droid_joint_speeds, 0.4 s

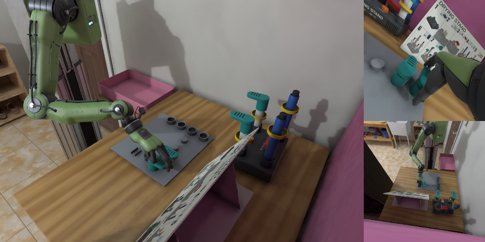R joints -5 38 102 -57 45, 493 -431 46, 19 -19 -96, 85 -47 26, 96, tips 15 -11 124, 24 104 125, 6 105 126, -10 40 66. Torso joints 734. Base. Camera 662 -966 662, -12 78 -61, 99 15 0

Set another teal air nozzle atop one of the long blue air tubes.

[0.00, 0.00, 0.00, 0.00, 0.00, 0.12, 0.000, 0.011, 0.001, 0.000, -0.011, 0.000, 0.000, -0.012, 0.000, 0.000, 0.000, 0.000, 0.000, 0.000, 0.000, 0.000]
